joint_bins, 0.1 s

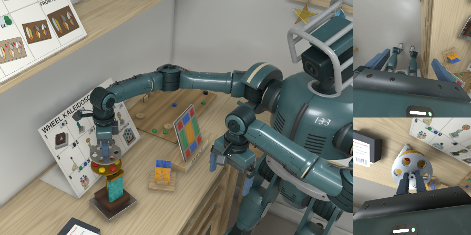R joints 87 53 -75 62 82 -100 44, 549 -442 244, 0 0 -100, -59 -81 0, 17. L joints 103 8 -81 87 -77 102 -99, 415 -31 339, 0 0 -100, 0 -100 0, 110. Torso joints 453. Base. Camera 1119 415 1145, -58 -55 -60, -72 69 6

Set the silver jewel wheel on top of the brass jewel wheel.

127 128 128 128 128 129 128 0 128 128 128 128 128 128 128 255 128 128 128 128
